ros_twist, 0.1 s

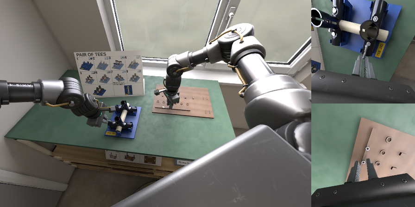R 519 -319 45, 0 0 -100, 100 -3 0, 20. L 552 63 84, 22 -14 -97, -82 51 -26, 8. Base. Camera 119 -33 655, 57 -27 -77, -43 -90 0

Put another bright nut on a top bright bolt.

right_twist: {linear: {x: 0.001, y: -0.001, z: -0.054}, angular: {x: 0.00, y: 0.00, z: 0.08}}
right_gripper: {position: 0.020}
left_twist: {linear: {x: -0.029, y: -0.034, z: -0.001}, angular: {x: 0.00, y: 0.00, z: 0.00}}
left_gripper: {position: 0.000}
cmd_vel: {linear: {x: 0.000, y: 0.000}, angular: {z: 0.00}}
